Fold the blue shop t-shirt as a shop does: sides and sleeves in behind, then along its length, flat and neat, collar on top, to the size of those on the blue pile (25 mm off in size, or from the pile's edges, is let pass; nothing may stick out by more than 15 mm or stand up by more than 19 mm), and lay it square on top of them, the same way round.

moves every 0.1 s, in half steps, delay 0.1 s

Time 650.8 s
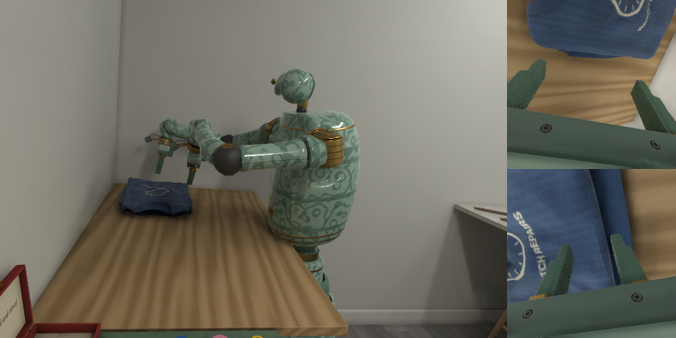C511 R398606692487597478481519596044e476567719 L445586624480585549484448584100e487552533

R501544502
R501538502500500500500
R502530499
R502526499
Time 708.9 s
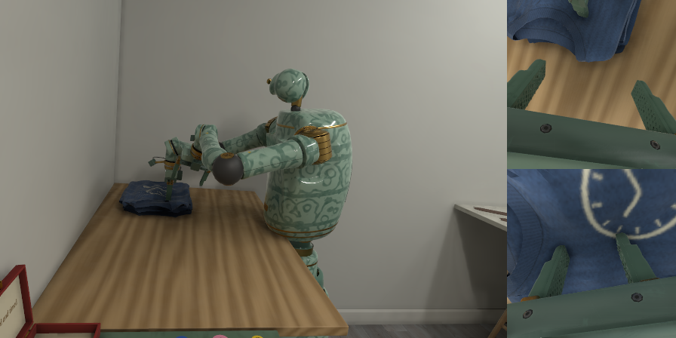C511 R422620645495600499481500598055e465575706 L444591614468587536593522529100e488558528

R505502501
R505498501
R505488501
R503478501
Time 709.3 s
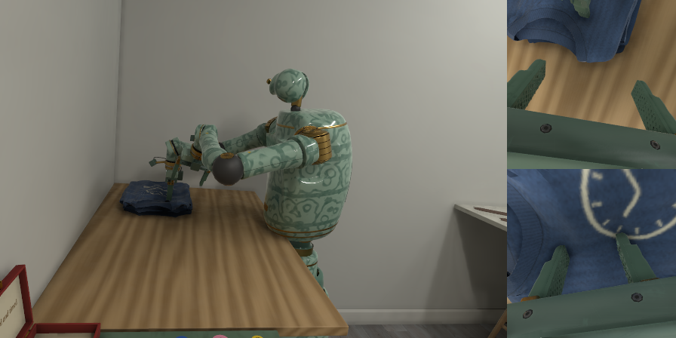C511 R423620645495600499481500598055e465575706 L444591614468587536593522529100e488558528

R502468499
R500462500500500500540
R497458502498500501540
R492458507499500503540
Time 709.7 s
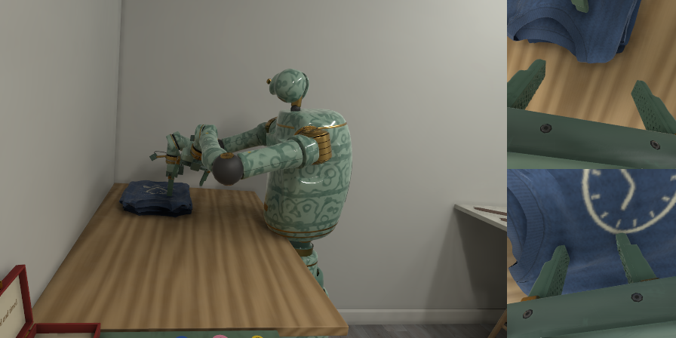C511 R423613645495600499481500598070e463571707 L444591614468587536593522529100e488558528

R489452509499500505515
R484448509499500505500
R479444515497500506500
R472444523497500506500
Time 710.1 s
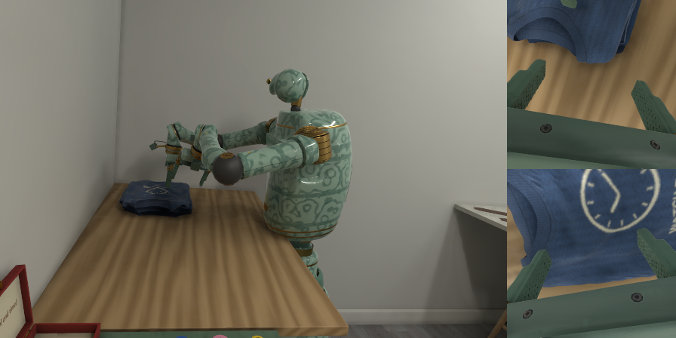C511 R420603647491600498481500598100e461565709 L444591614468587536593522529100e488558528

R467444531497500506500
R462444534497500506500
R457448537497500506500
R453450539496500509500
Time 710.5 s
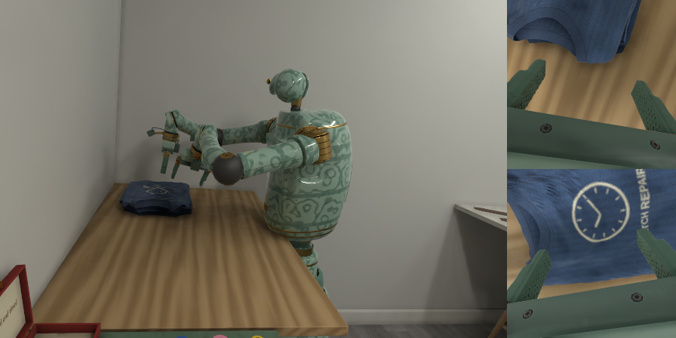C511 R412591654486599495481502598100e461559712 L444591614468587536593522529100e488558528

R451452540496502509500
R449454539498502508500e496488498
R448462535498500508500
R450470534498500508500
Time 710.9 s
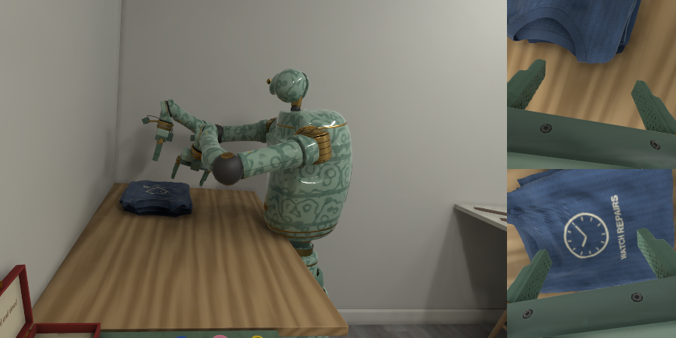C511 R401581662480598493481503598100e460555714 L444591614468587536593522529100e488558528

R452478533498500508500
R455484531497500506500
R460490526497500506500
R466494522499500505500
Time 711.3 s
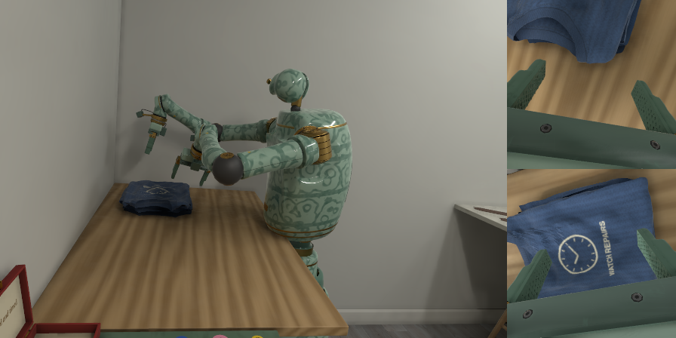C511 R391576669476597490481505598100e459554712 L444591614468587536593522529100e488558528

R482498513
R494498506
hold
hold
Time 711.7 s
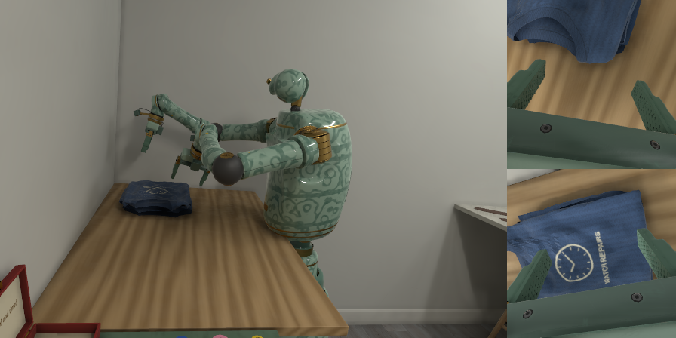C511 R387576672474596490481505598100e458553710 L444591614468587536593522529100e488558528

R498508485501500502496
R493520472500500504500
R490528462500500504500
R488530459500500504500
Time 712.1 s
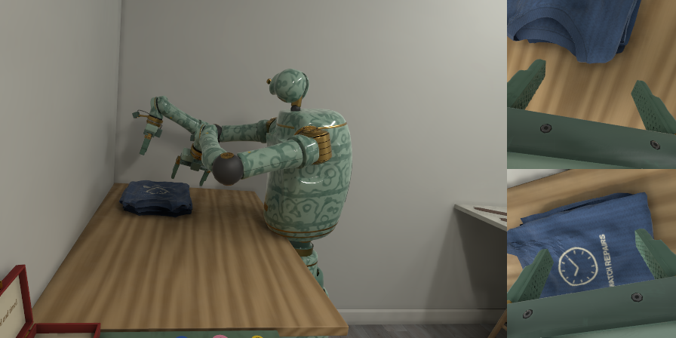C511 R386579668473596490481504598096e458554709 L444591614468587536593522529100e488558528

R486536452500500504500
R483540447501500506500
R481542444501500506500
R483544443501500506500
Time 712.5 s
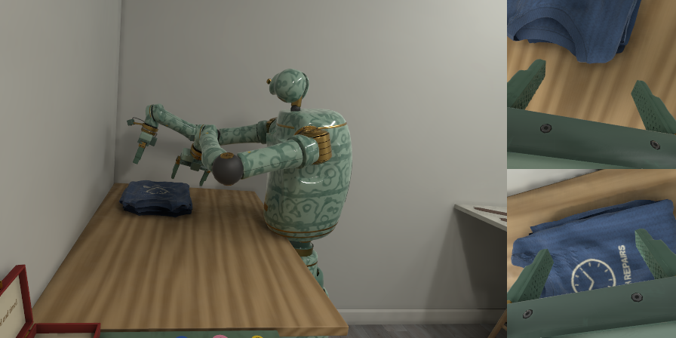C511 R382587657469595491481503598096e457558701 L444591614468587536593522529100e488558528

R481548444501500506500
R480550447501500506500
R482550453501500506500
R483552459501500506500
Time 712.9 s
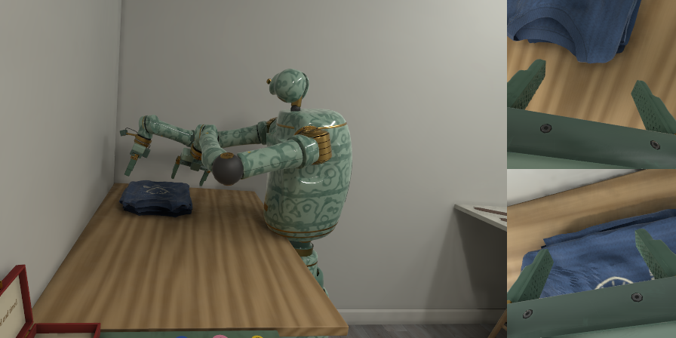C511 R378598645466594492481501598096e456561690 L444591614468587536593522529100e488558528

R482550469500500507500
R482550478
R485544486500500504500
R488540491500500504500
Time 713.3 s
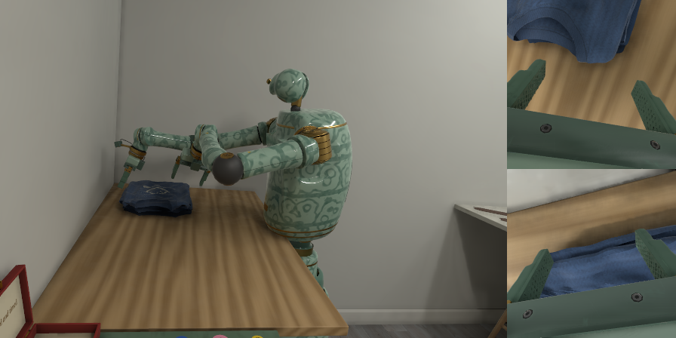C511 R374609639463593492480501598096e456563682 L444591614468587536593522529100e488558528

R490536494
R489536497
R488530500
R492526498
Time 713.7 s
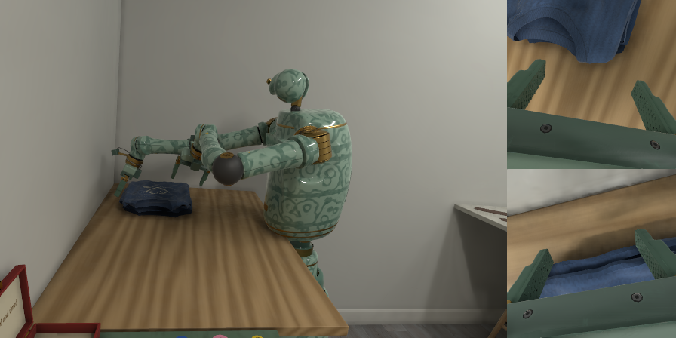C511 R371617638462592492480500598096e457563676 L444591614468587536593522529100e488558528

R495520499
R497514499
R501506502
R505502501502500499500
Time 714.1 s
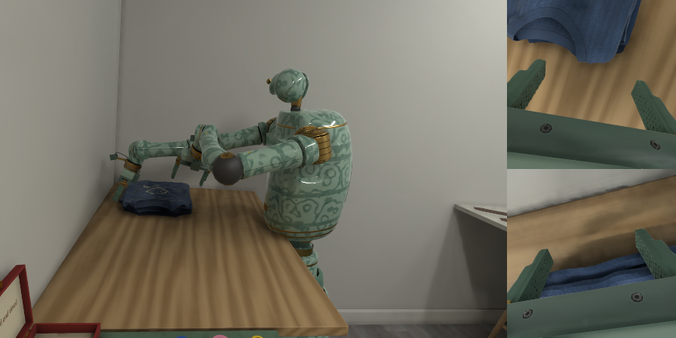C511 R370622637462592492480500598096e457562671 L444591614468587536593522529100e488558528

R510500501501502497500
R513498502501502495500
R513498502501500495500
R513498502501500495500
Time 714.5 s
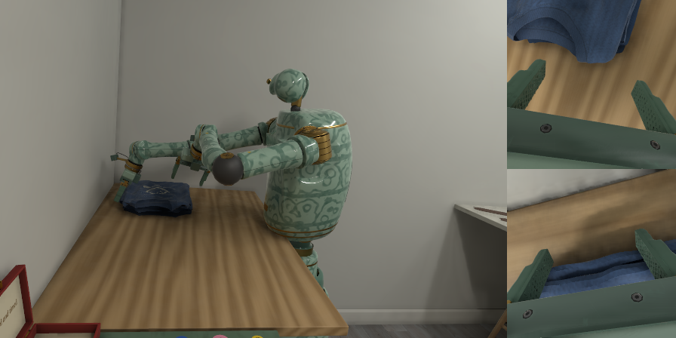C511 R372622638464593494481499598096e457563672 L444591614468587536593522529100e488558528

R511500503500500496500
R508500502
hold
R503498501
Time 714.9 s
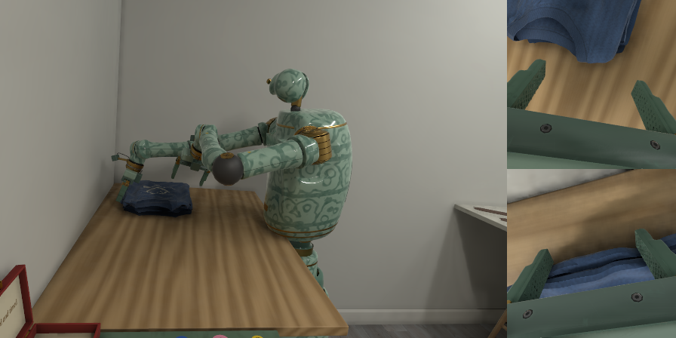C511 R374622638466594493481500598096e458564674 L444591614468587536593522529100e488558528

hold
hold
R496498500
R490496499501498502500
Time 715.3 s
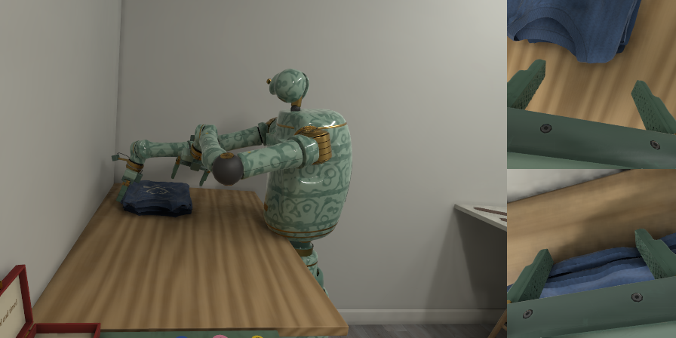C511 R374622638466594493481500598096e458564674 L444591614468587536593522529100e488558528

R487494498500498504500
R487492498500500507500
R489484497499500505500
R495474499498500504500
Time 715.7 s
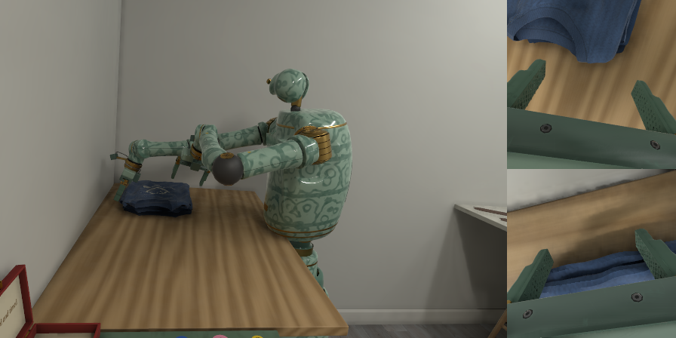C511 R371621638463593493480499598096e457562671 L444591614468587536593522529100e488558528

R502464499
R511458503
R516454504501500497500
R521452504503500494500
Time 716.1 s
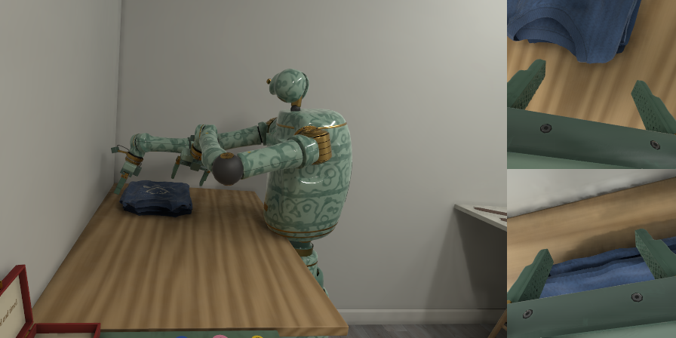C511 R372613638462592492480500598096e457562676 L444591614468587536593522529100e488558528

R525446504502500492500
R531444505501500490500
R532448507501500490500
R527456507501500490500
